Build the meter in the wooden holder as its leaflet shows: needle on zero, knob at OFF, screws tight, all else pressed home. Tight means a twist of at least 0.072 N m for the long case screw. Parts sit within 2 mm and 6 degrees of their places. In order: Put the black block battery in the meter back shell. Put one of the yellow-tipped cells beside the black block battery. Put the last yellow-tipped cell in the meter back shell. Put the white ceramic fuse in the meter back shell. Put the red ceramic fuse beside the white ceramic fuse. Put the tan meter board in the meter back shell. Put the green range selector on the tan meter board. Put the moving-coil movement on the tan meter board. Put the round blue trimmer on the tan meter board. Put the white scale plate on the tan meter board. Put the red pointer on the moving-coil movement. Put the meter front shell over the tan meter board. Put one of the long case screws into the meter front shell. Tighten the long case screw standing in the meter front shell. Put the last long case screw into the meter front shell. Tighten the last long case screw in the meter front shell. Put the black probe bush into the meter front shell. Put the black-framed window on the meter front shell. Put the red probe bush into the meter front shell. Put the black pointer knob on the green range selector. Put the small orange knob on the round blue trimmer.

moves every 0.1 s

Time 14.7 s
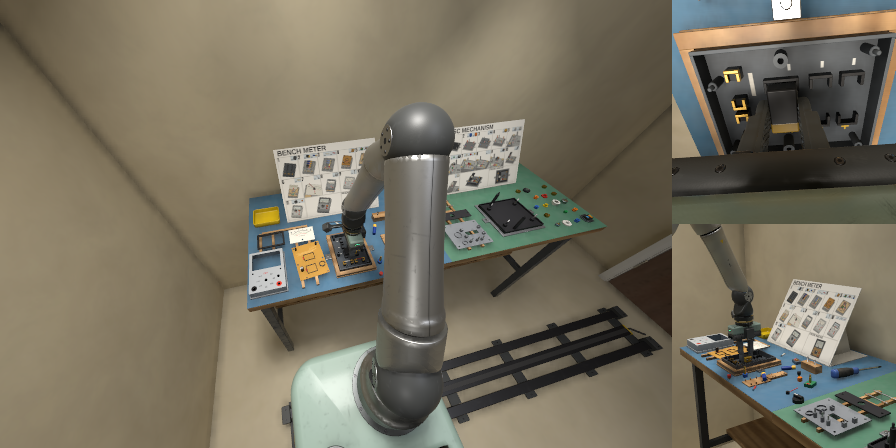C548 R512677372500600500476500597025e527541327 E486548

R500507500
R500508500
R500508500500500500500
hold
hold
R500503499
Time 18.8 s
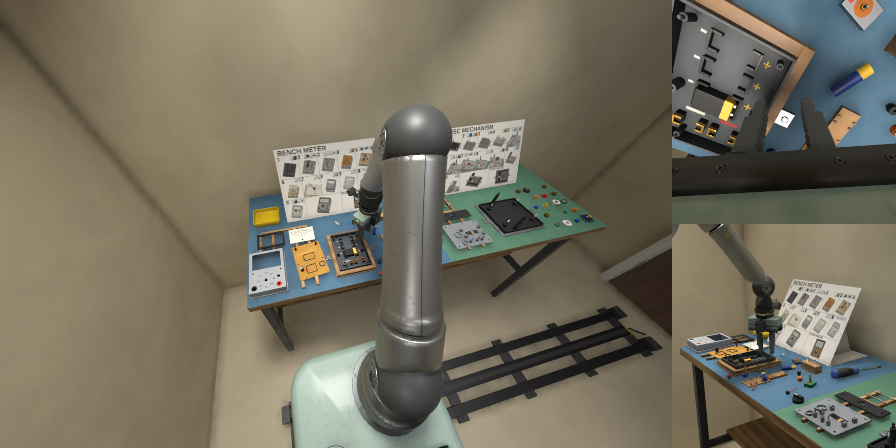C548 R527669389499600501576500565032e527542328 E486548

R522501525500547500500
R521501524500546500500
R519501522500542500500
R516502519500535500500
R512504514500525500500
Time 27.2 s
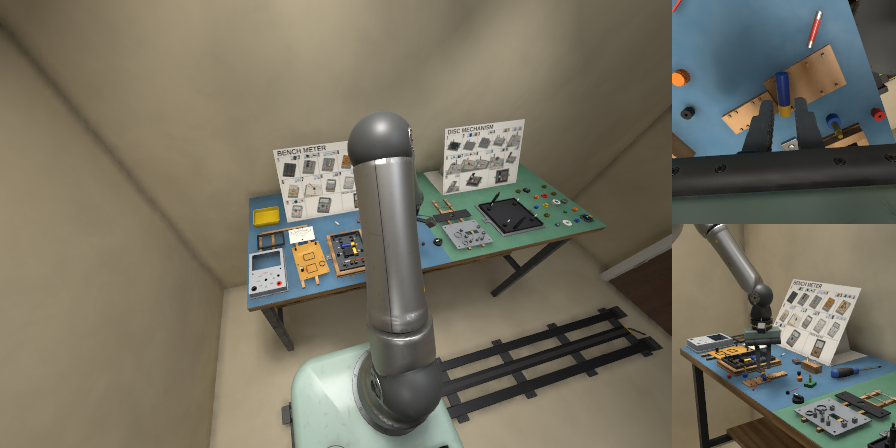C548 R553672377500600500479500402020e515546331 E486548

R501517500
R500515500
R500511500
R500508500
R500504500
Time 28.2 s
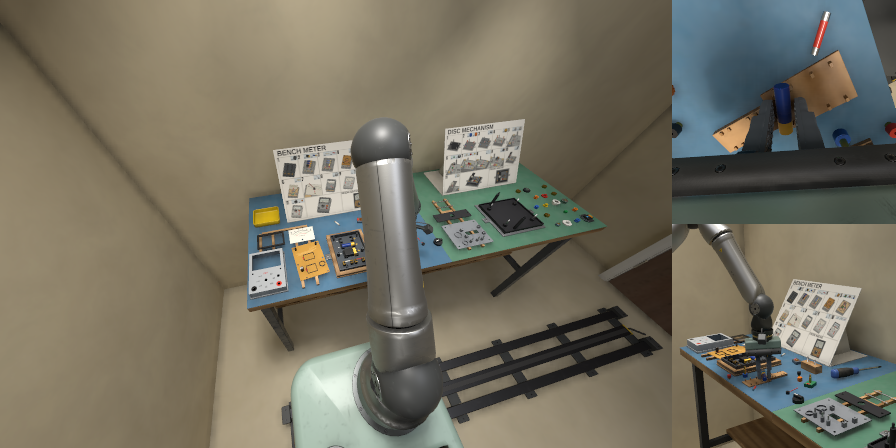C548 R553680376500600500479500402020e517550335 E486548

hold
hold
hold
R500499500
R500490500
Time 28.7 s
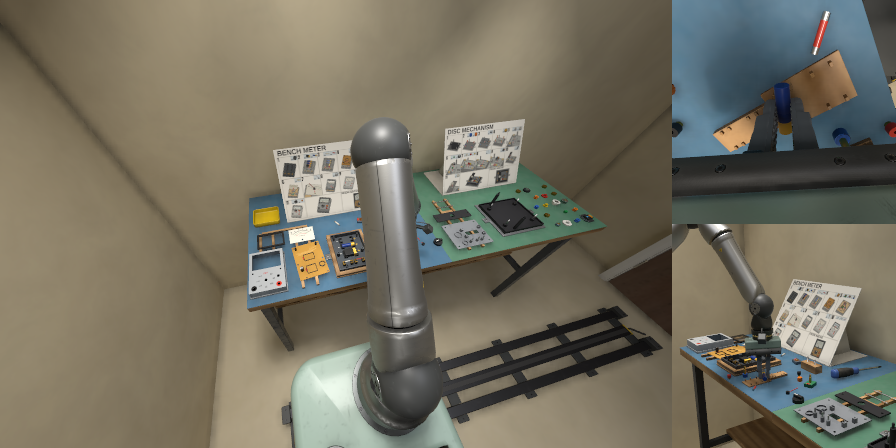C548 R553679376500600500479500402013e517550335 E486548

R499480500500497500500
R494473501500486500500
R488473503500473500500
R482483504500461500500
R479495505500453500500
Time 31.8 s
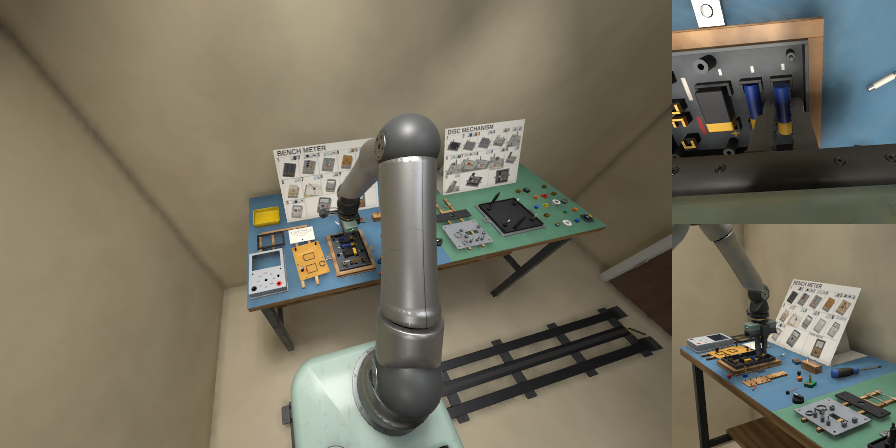C548 R508677388500600500476500597013e526548334 E486548

R500503500
R500503500
hold
hold
R500505500
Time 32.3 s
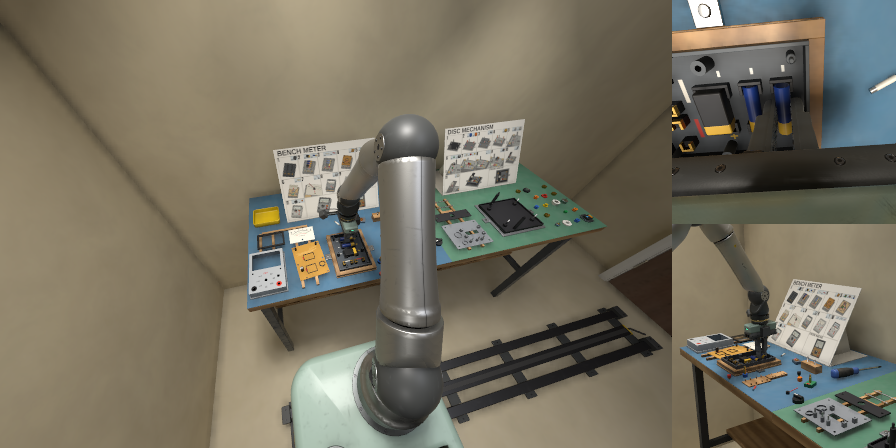C548 R508678388500600500476499597013e526548335 E486548

R500509500
R500508500
R500504500
R500502500
R500500500499499500500
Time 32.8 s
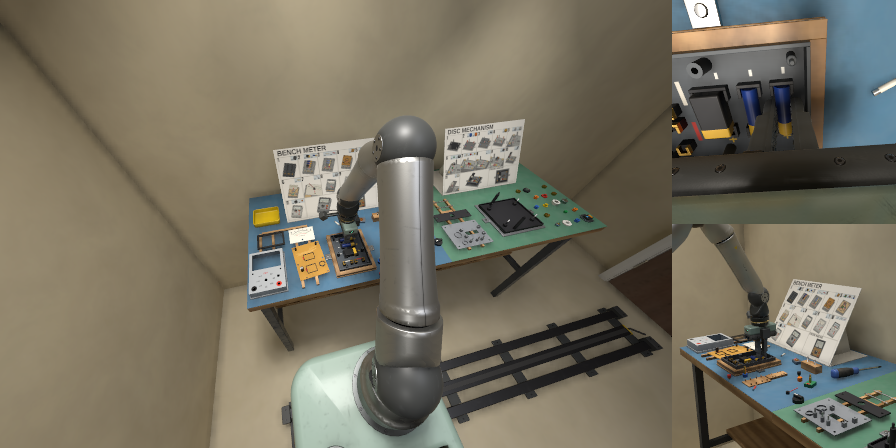C548 R508679388500600500476500597013e526549335 E486548

R500499500
R500499500500500500500
hold
hold
hold
R500500500500500500510
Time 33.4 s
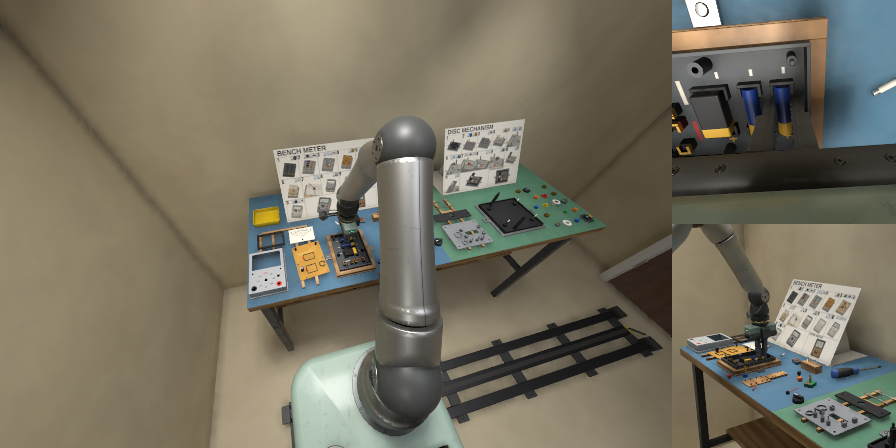C548 R508679388500600500475500597015e526549335 E486548

R500500500500500500507
hold
hold
R500495499
R500487499
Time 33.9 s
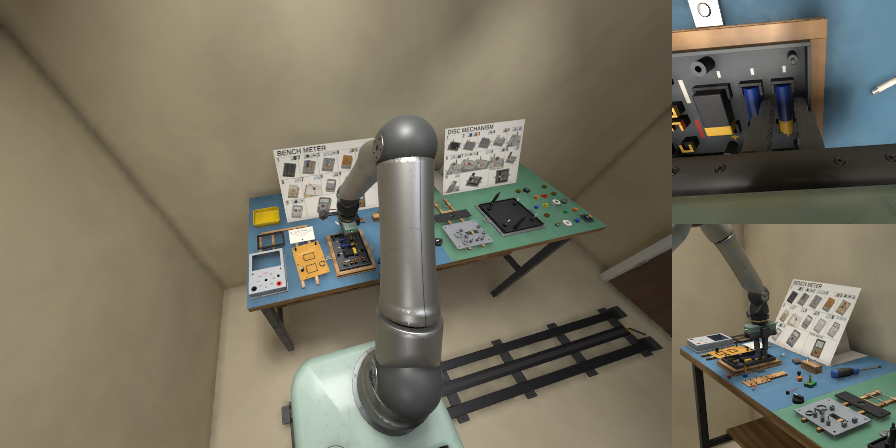C548 R508678388500600500475500597020e526549335 E486548

R498479504500506502500
R494474513499515506500
R490480521499526511500
R486491530500536515500
R485499535502540516500
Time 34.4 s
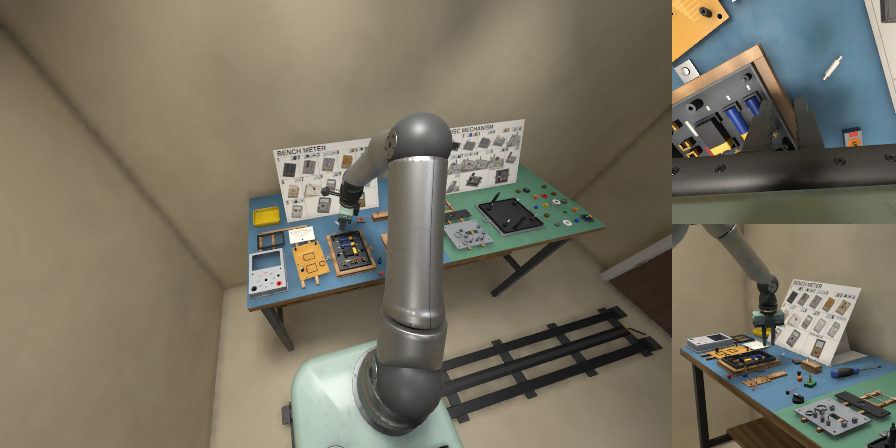C548 R504668397485599502513500599020e530547334 E486548

R486501536505540515500
R488500532507536513500
R491501527507530510500
R494504520506522507500
R496507512504514504500
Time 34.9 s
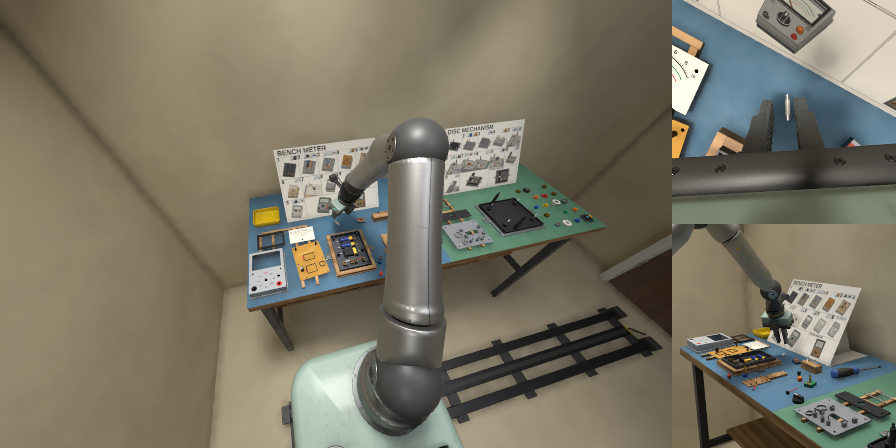C548 R498670413472592527570500571020e531550337 E486548

R498507506502507502500
hold
hold
hold
R500515500
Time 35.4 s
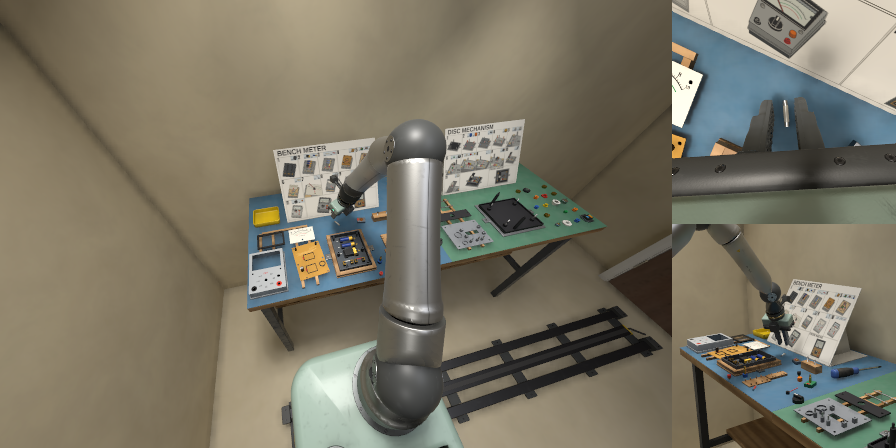C548 R497671414472592529573500568020e531551338 E486548

R500528500
R500523500
R500509500
R500504500
R500504500
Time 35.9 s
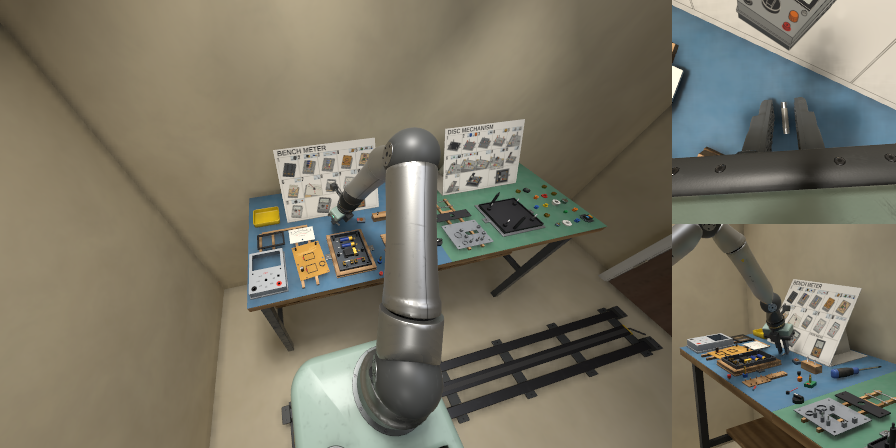C548 R497680414472592529573500568020e532557342 E486548

R500503499
hold
hold
hold
R500500500500500500480
hold
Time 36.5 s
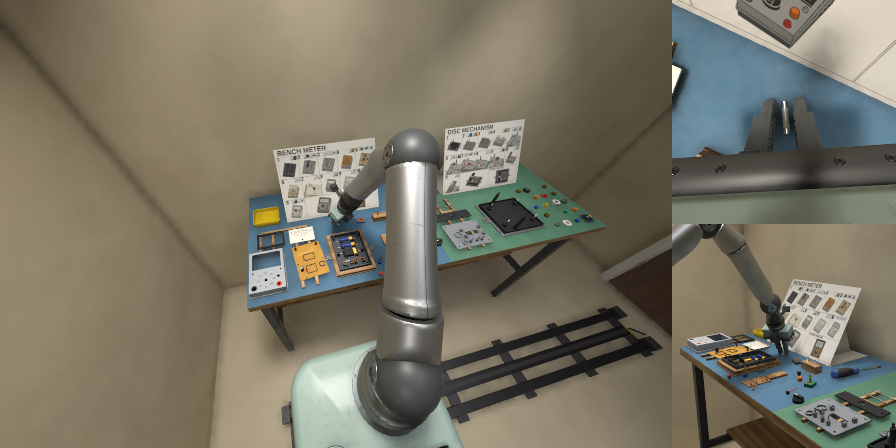C548 R497681414472591530573500568006e532557342 E486548

hold
hold
R500495500
R500486500
R501476497500504500500
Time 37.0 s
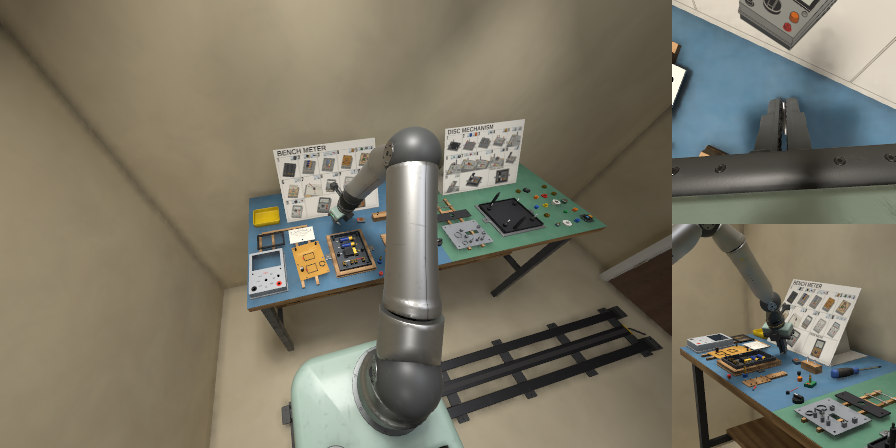C548 R497678414472591530573500568005e532556341 E486548

R503468492500511500500
R505471482500522500500
R508485470500535500500
R510497465500541500500
R510500467500540499500e442487471
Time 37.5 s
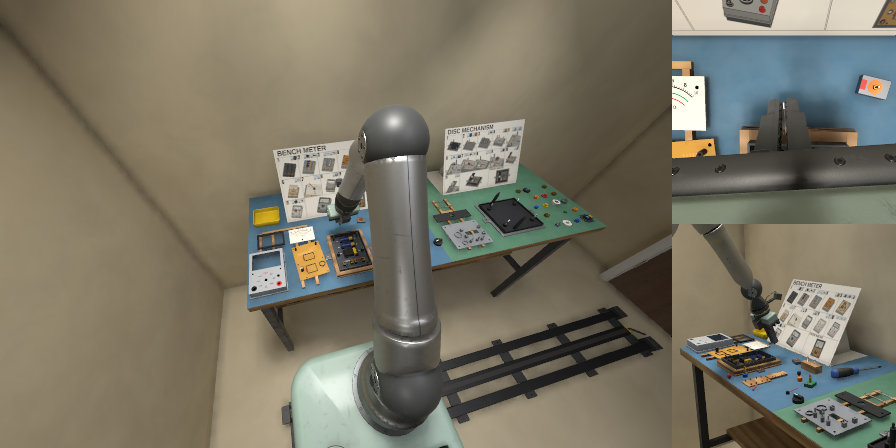C548 R501667402489591539597501525005e516541326 E486548

R510500470499538499500e441494472
R509500470499536499500e441500471
R509500469500536499500e443505471
R510501466500538499500e445509470
R511501462500542499500e443515467
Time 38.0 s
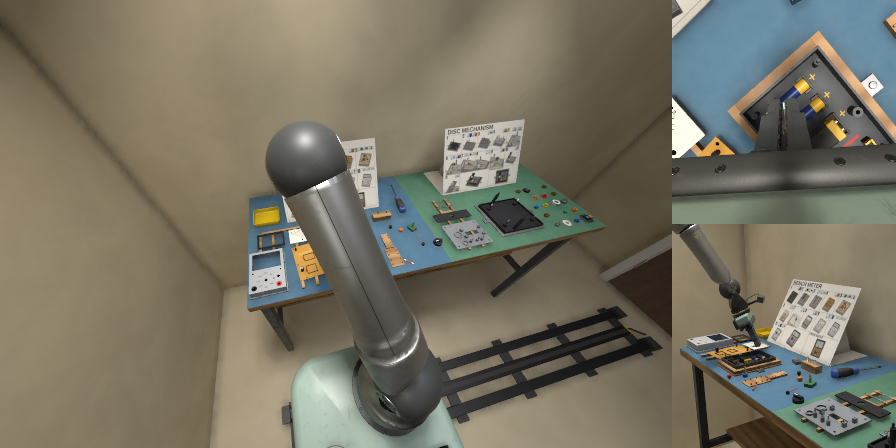C548 R506667385517592536590501456005e486541310 E486548

R511500459500545499500
R509500458500545499500
R508503462500541499500
R507509469499533499500
R505513479499522499500
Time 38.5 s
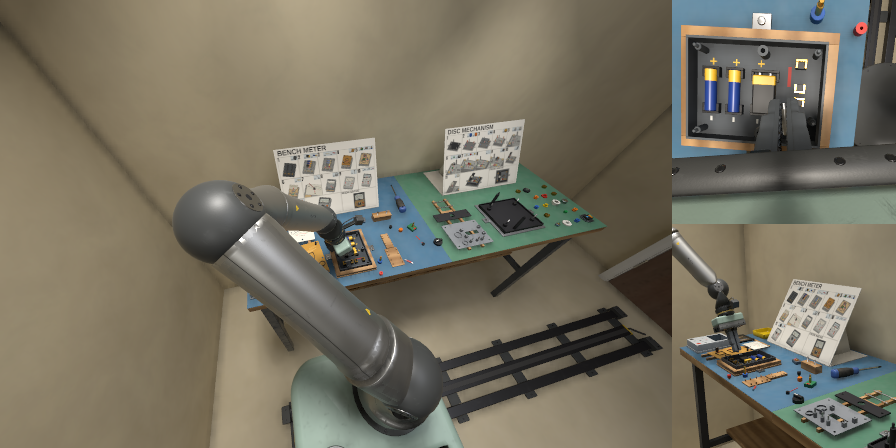C548 R511669364538592514533500406005e463552296 E486548

R502514490500511500500
R500512497500503500500
R500507500
hold
hold
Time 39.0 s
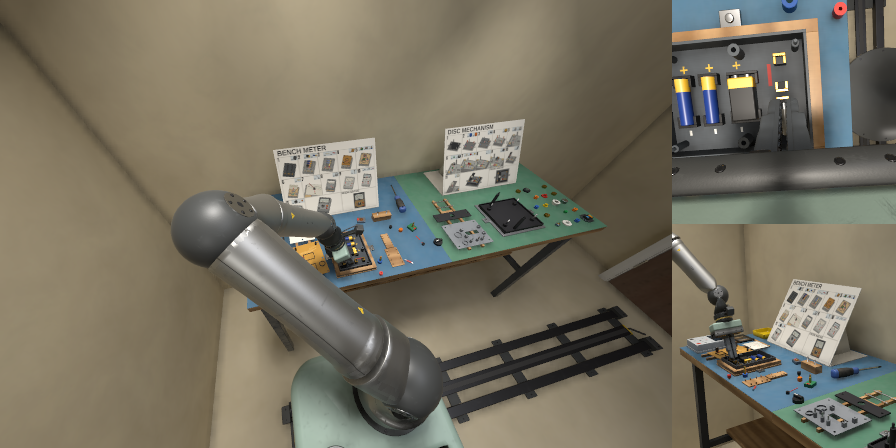C548 R511674361539591510524500403005e460556298 E486548

R501501501
R502502501
R501504501
R500505500
R500503500
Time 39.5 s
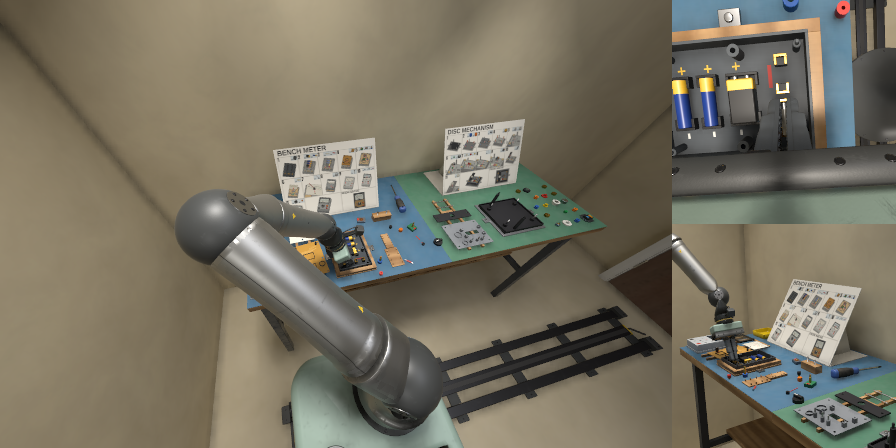C548 R512675361539591510524500403005e460557299 E486548

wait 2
R500504500
R500506500
R500505500
hold
R500502500
R500501500
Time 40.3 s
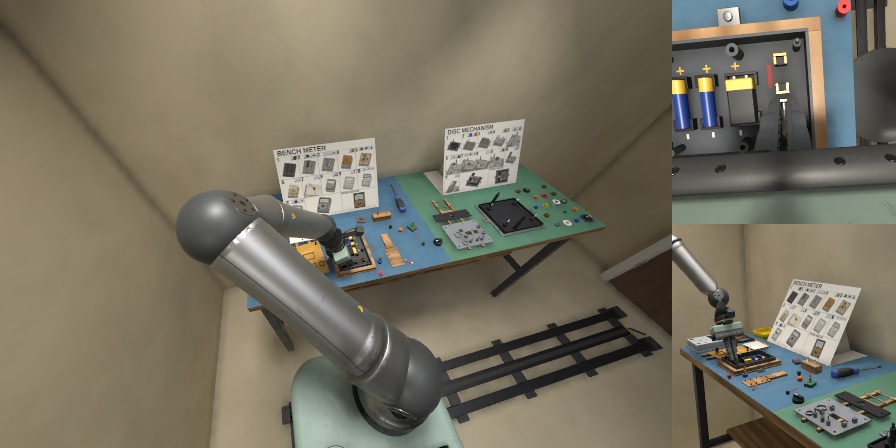C548 R512676362540591510524500403005e460557300 E486548

R500500500
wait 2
R500503500
R500506500
R500507500
R500506500
R500504500
R500501500
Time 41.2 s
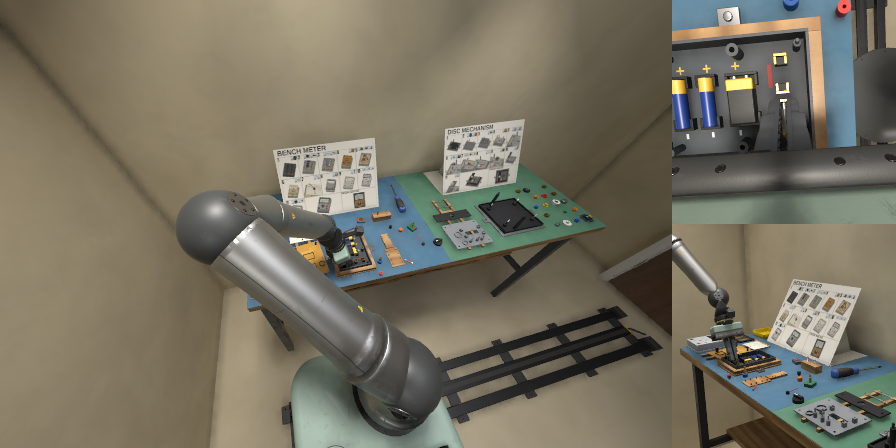C548 R512676361540591510524500403005e460557300 E486548

R500500500
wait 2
R500502500
R500504500
R500507500
R500509500
hold
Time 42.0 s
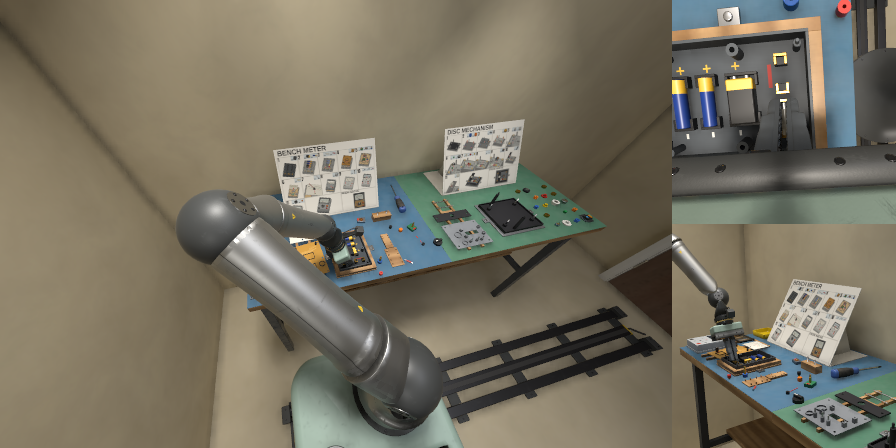C548 R512676362540591510524500403005e460557300 E486548

hold
R500505500499499501500
R500501500
R500500500
hold
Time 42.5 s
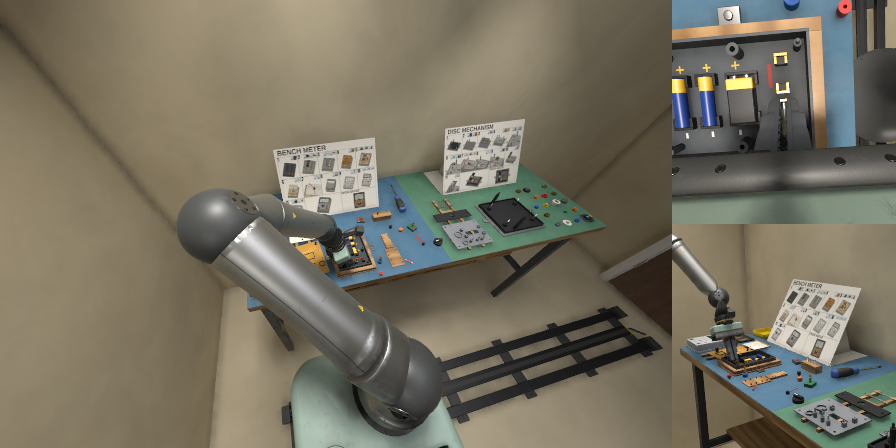C548 R512676361539591510525500403005e460557300 E486548

hold
R500500500500500500510
R500500500500500500507
hold
hold
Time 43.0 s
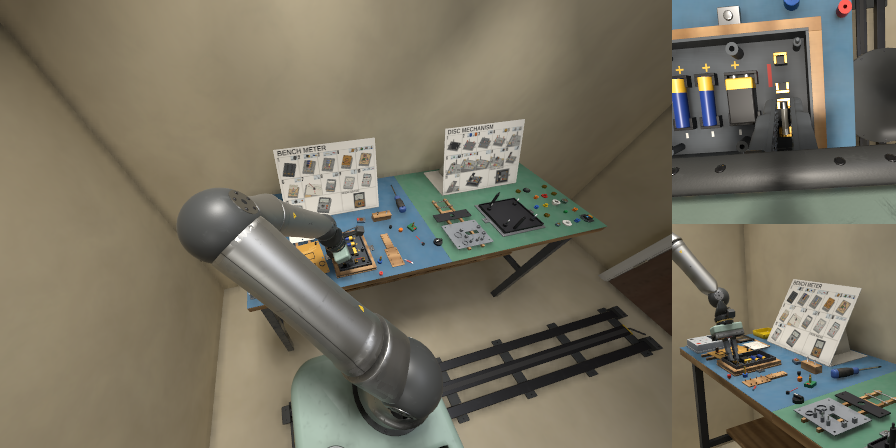C548 R512676361539592510525500403012e460557300 E486548

R500495500
R500487500
R509481500500504500500
R526480501500510500500
R542485502500516500500
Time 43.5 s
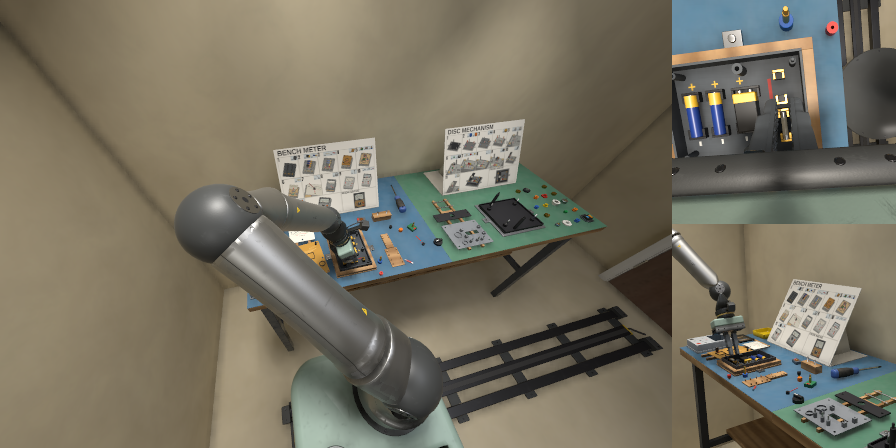C548 R517668362540592507518500402012e463553299 E486548

R552495502500521500500
R557501502500523499500
R559503502500523499500
R557503502500523500500
R554502502500522500500
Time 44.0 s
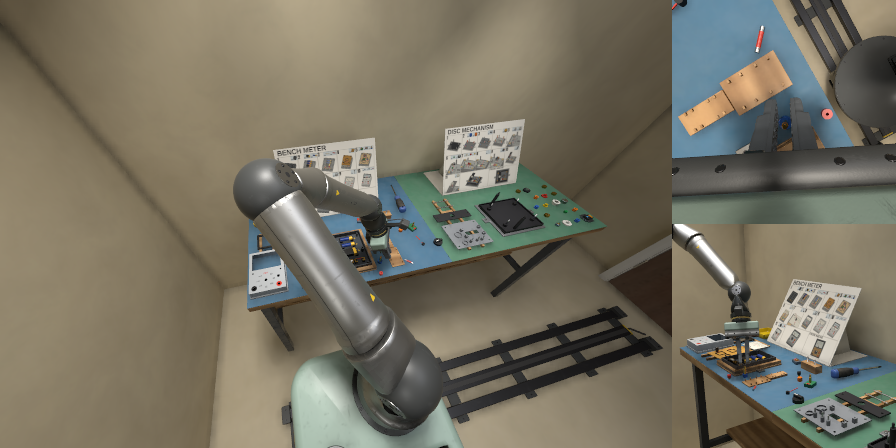C548 R548668363539592490475500403012e474558320 E486548

R549502501500519500500
R541503501500516500500
R530504501500512499500
R517507501500507499500
R508507500500504500500
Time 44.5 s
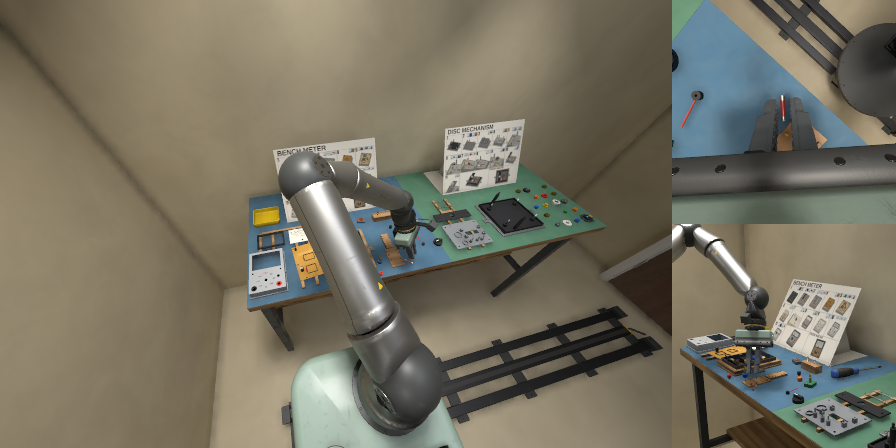C548 R568670363535591479450500414012e485564335 E486548

R503504500
hold
hold
hold
R500513500501499500503
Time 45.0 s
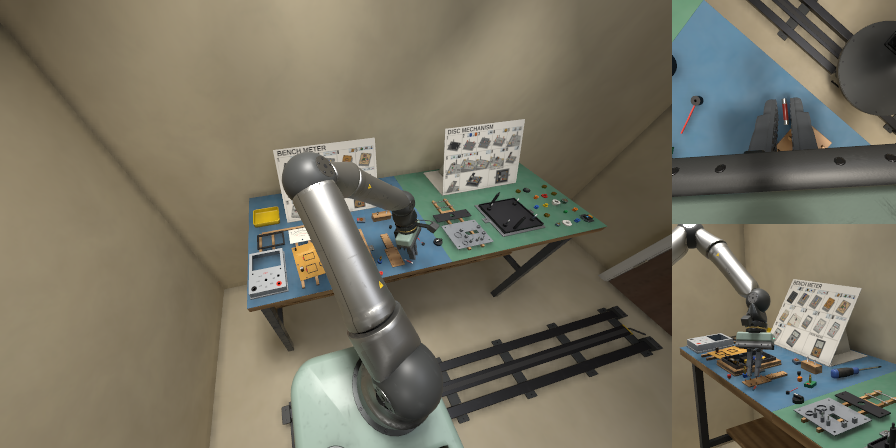C548 R568672364535591479449500414012e486565336 E486548

R500526500
R500522500
R500511500
R499506500500500500500
R500506500
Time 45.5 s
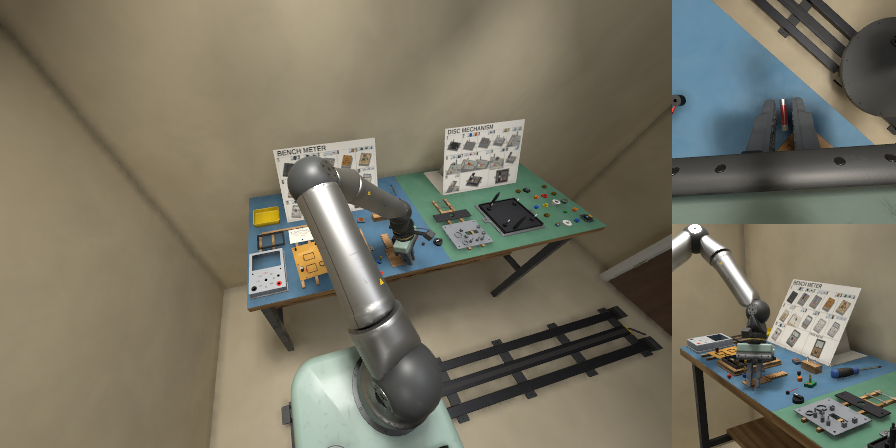C548 R568680363535591479449500414015e487570340 E486548

hold
hold
hold
R500500500500500500485
hold
hold
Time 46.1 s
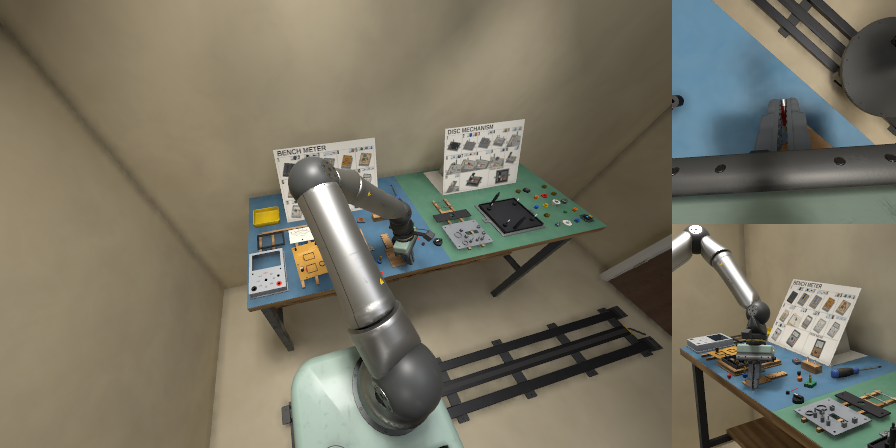C548 R568681363535591479449500414005e487570340 E486548

hold
R500495500
R500487500
R496477500500498500500e491489488
R489468500500495500500
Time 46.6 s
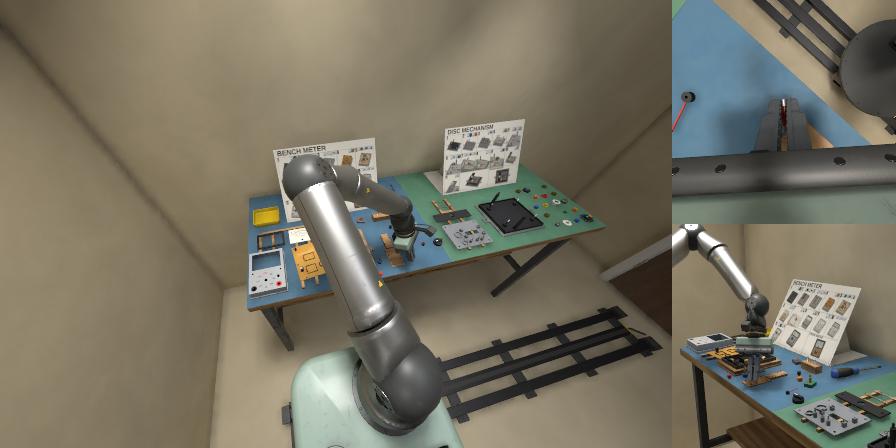C548 R567674363535591481451500413005e485567337 E486548

R475471500500488500500
R458484500499480500500
R447495500499475499500
R444500500500473499500
R445501500500474500500
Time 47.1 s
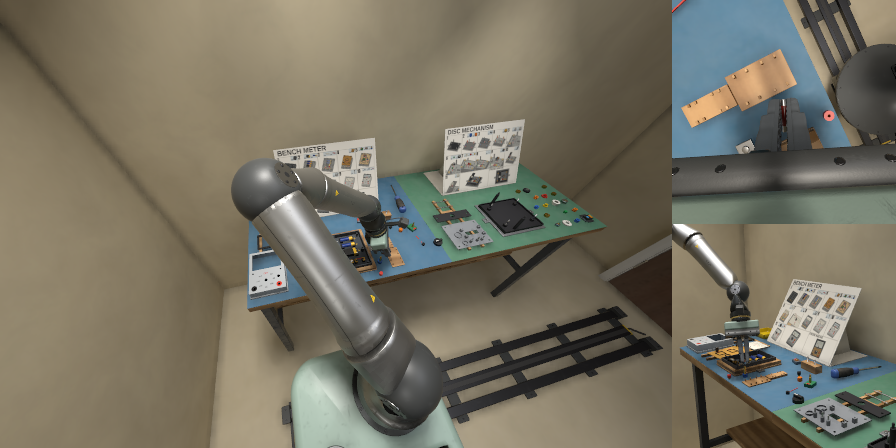C548 R542667363541591497491500400005e472556317 E486548

R446501501500475501500
R453503501500478501500
R464509500500483500500
R477514501500489500500
R491515500
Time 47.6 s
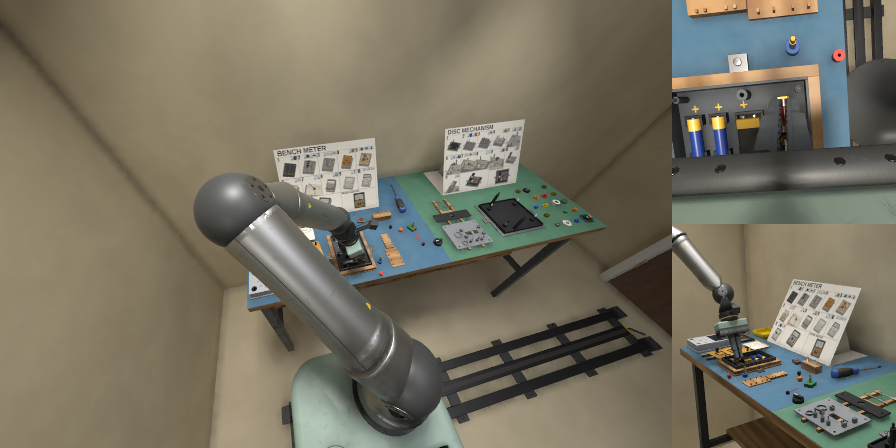C548 R522672364540591510524500403005e466553304 E486548

R499511500
hold
R500501500
hold
hold
R500501500
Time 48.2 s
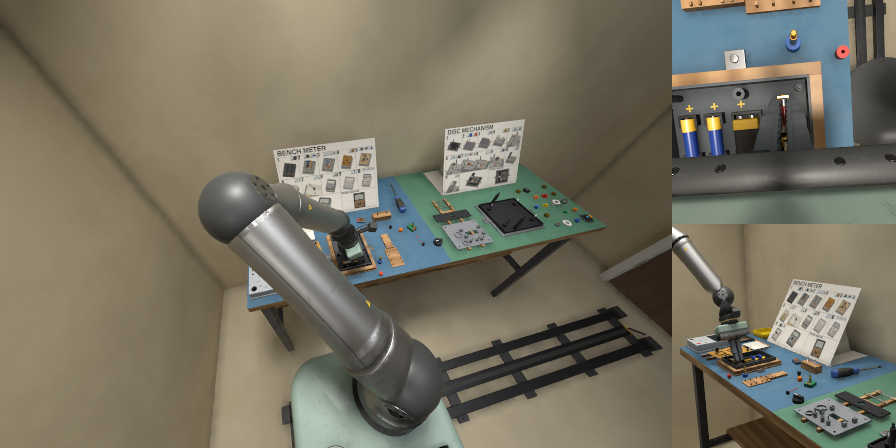C548 R522674364539591510523500403005e466554306 E486548

R500502500500499500500
R500504501
R500505500
R500504500
hold
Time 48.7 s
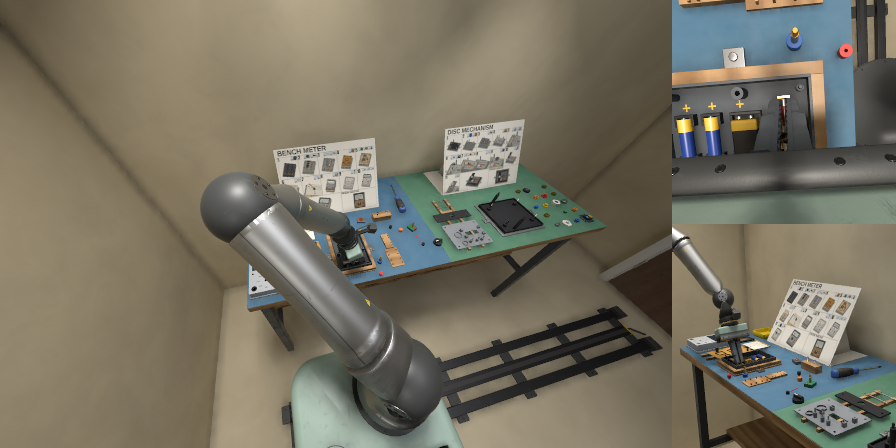C548 R522676364540591510524500403005e466555307 E486548

hold
R500504500
R500506500
R500506500
R500504500
R500502500
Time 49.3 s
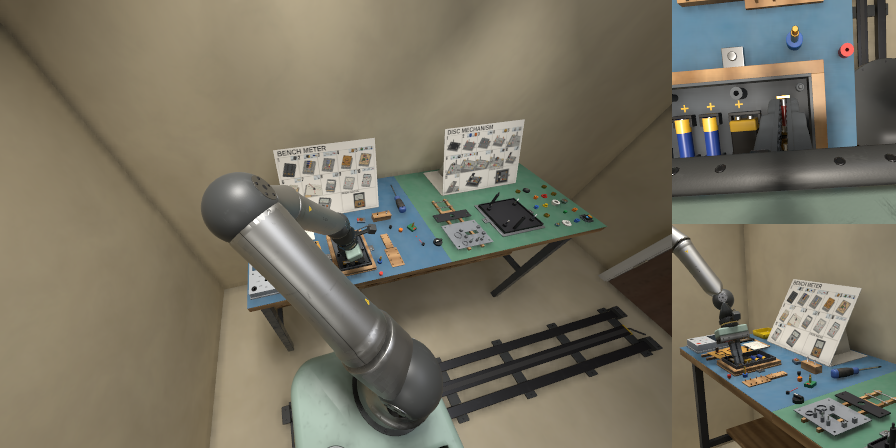C548 R522676364540591510524500403005e465556307 E486548

R500500500
hold
hold
R500500500500500500510
R500500500500500500507
hold
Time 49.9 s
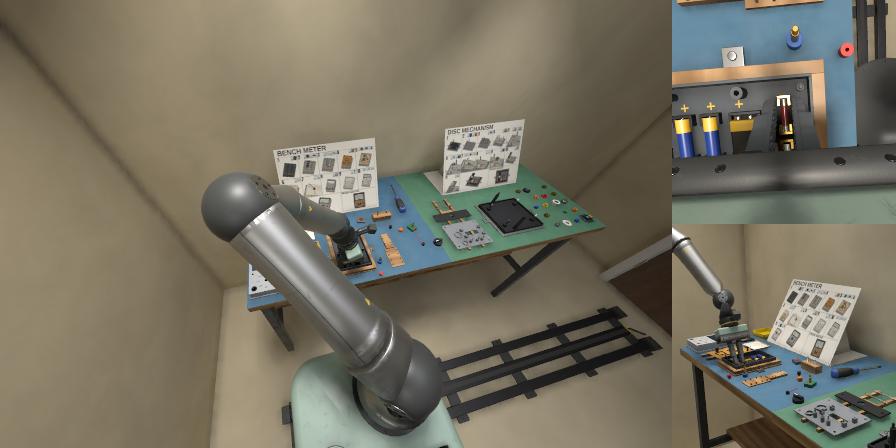C548 R522676364540591510524500403015e466556307 E486548

hold
R500495500
R500485500
R489480501499499503500
R471480503498498507500
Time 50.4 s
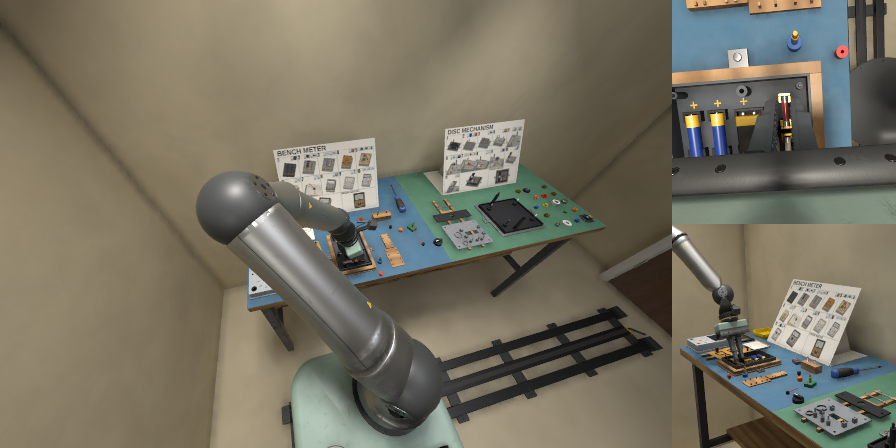C548 R520671364538592510525500403012e467552303 E486548

R454487505497498510500
R442497505496497513500
R438503506496496515500
R438504506496496515500
R443503505496496514500e504500507
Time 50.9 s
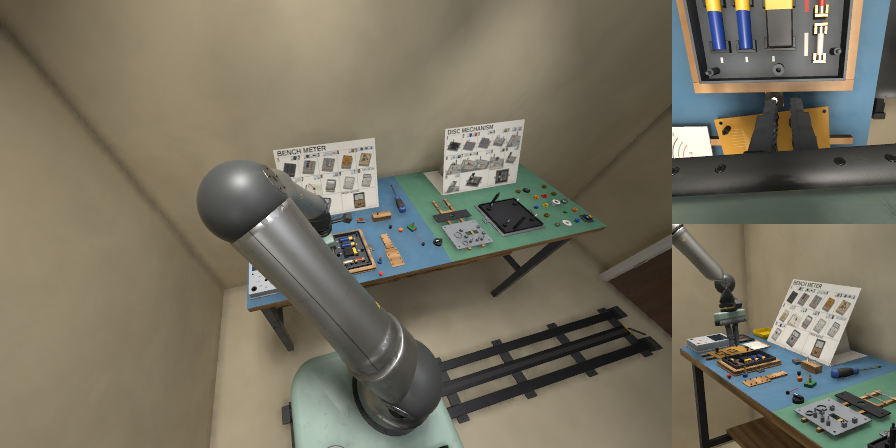C548 R493668367517598506530500405012e471547301 E486548

R452503504496497512500
R466505503497498509500
R480509502498499505500
R490508501499500503500
R496504500
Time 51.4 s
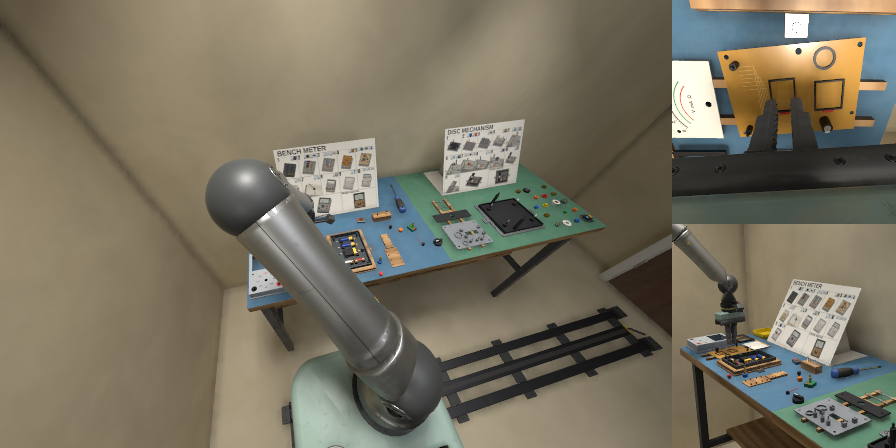C548 R473672368500600500534500406012e471549304 E486548

hold
hold
hold
R500505500500499500528
R500511500
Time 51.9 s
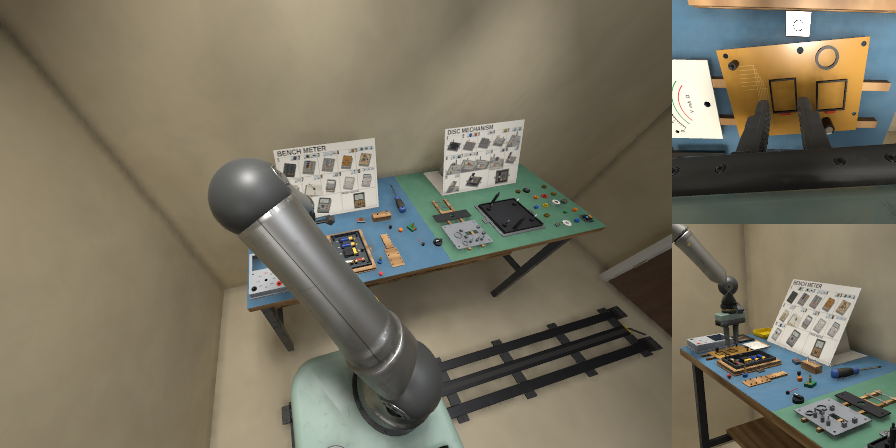C548 R473674368500600500535500406040e471549305 E486548

R500513500
R500512500
R500508500
R500505500
R500504500
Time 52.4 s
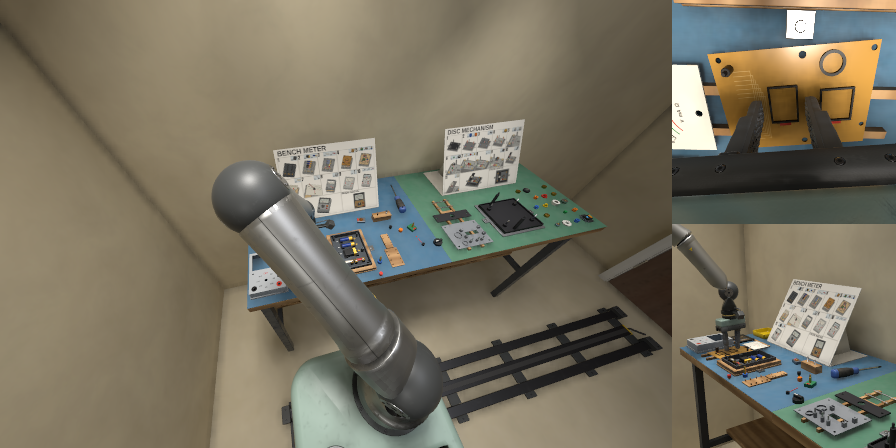C548 R473678368500600500535500406040e470552308 E486548

R500505500
hold
hold
hold
R500500500500500500460
hold
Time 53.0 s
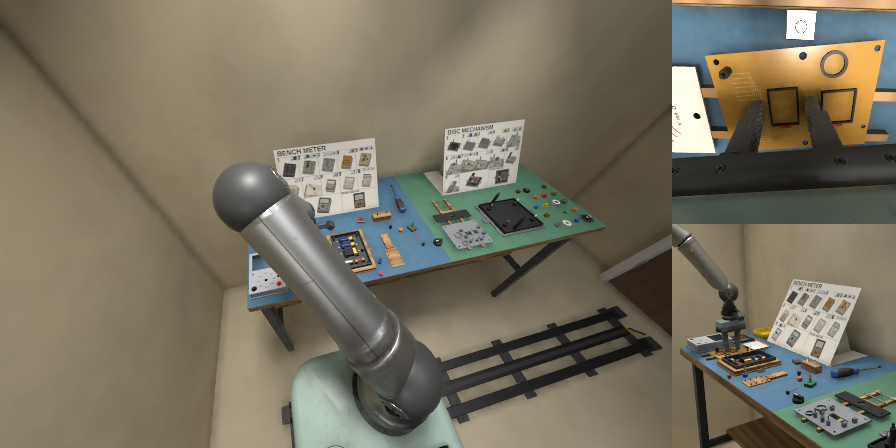C548 R473679368500600500535500406032e470552309 E486548

hold
hold
R500495500
R500487500
R505478501500501500500
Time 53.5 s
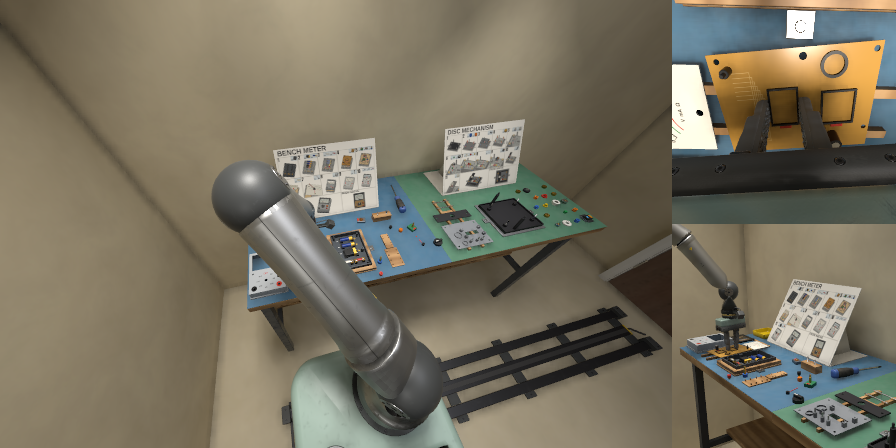C548 R473677368500600500535500406028e470551307 E486548

R515470503
R530475507500502500500
R545488511500504500500
R553498514500504500500
R554501513500504500500e518501521
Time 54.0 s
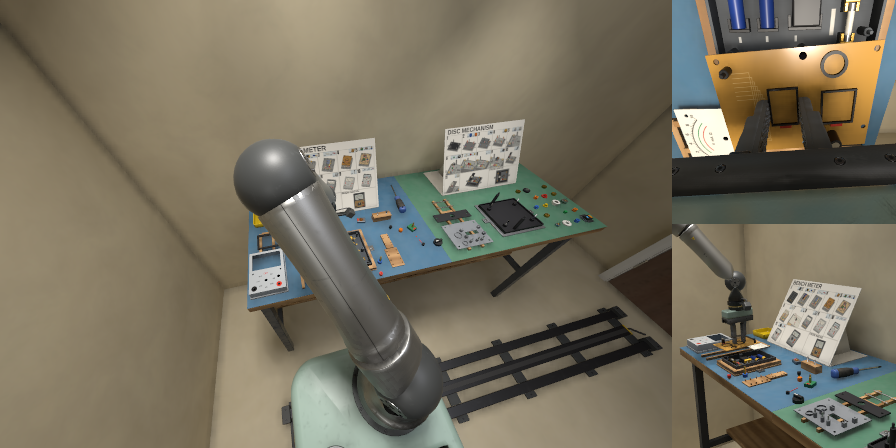C548 R491667373499600500530500405028e481544310 E486548

R548502511500504500500
R539504510500503499500
R528506508500502499500
R516509504
R507508501
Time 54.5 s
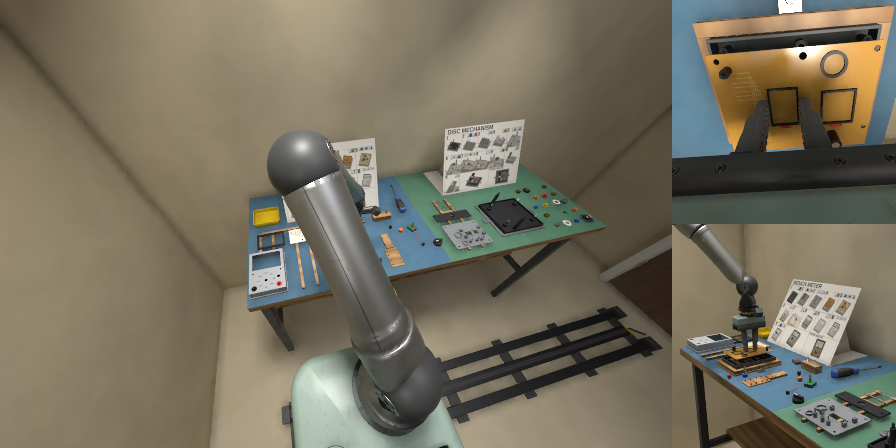C548 R510670377500600500525500403028e487547319 E486548

R502504500
hold
hold
R499501500
R500503500
R500505501
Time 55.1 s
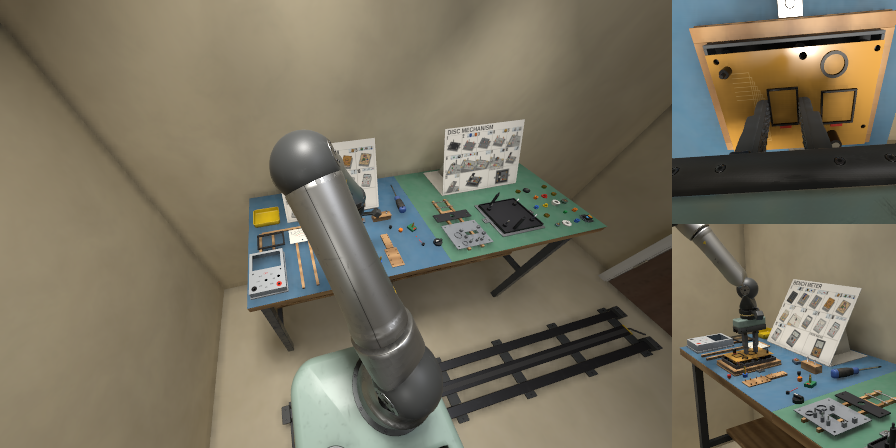C548 R511672378500600500525500403028e487547320 E486548

R500505500
R500505500
R500505500
R500503500
hold
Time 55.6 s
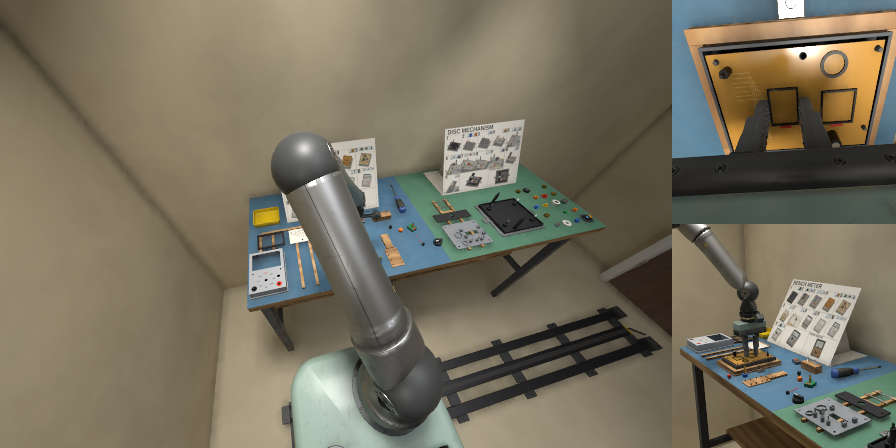C548 R511674378500600500525500403028e487549321 E486548

hold
R500501500500501500510
R500501500500501500507
hold
hold
R501495500500499500500
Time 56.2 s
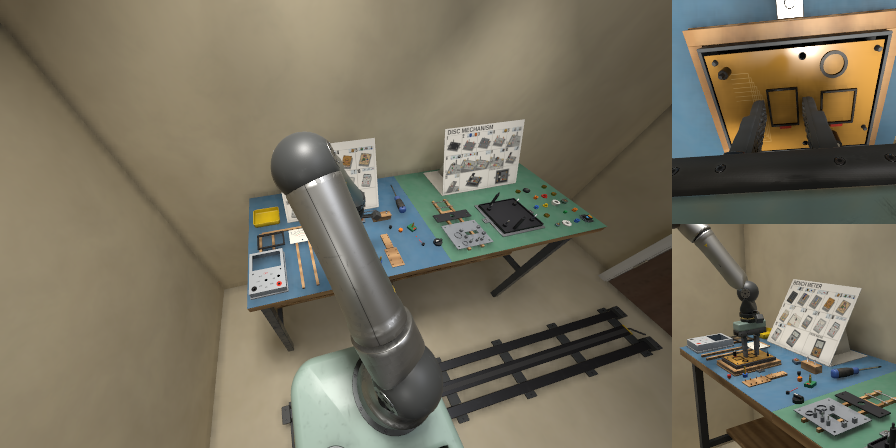C548 R511675378500600500524500403035e487549322 E486548

R502487501
R512482505500493500500
R529484513500483500500
R544490519500476500500
R552496522500472500500
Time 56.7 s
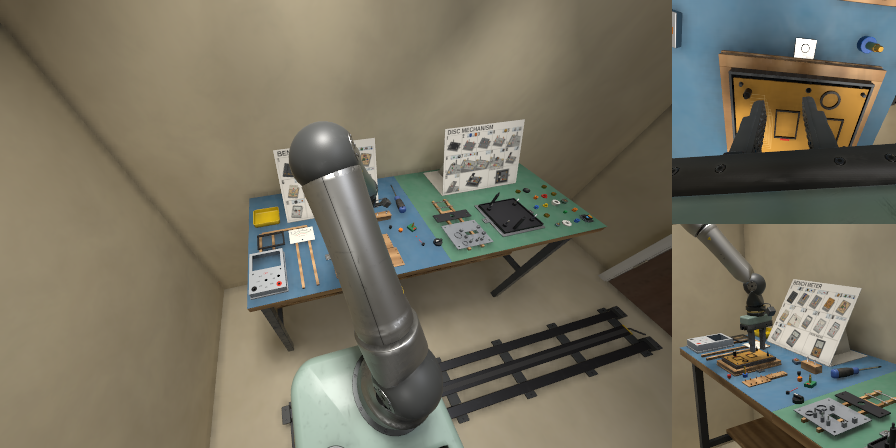C548 R522667383500600500546500411035e496546323 E486548

R554499522500470500500
R556500523500470500500e536509523
R555500523500469500500
R554500523500469500500
R555499523500470500500
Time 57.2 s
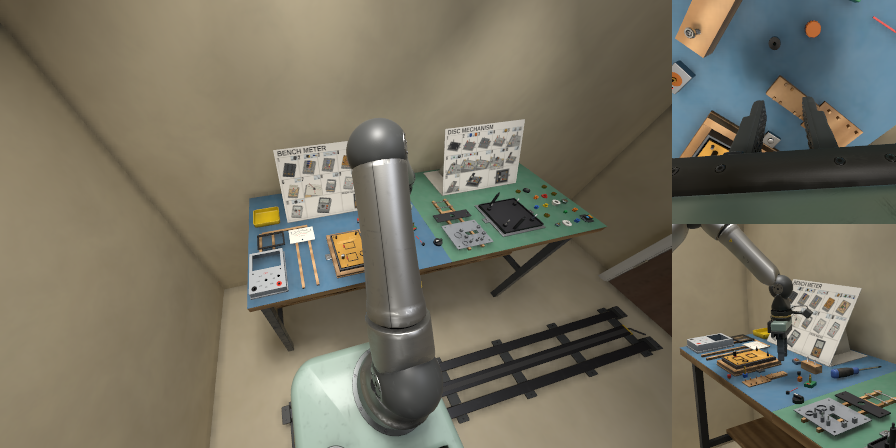C548 R553667395500600500588500452035e517550336 E486548

R553500522500471500500
R547501519501474500500
R539503516501478500500
R528505512500484500500
R516509507500491500500
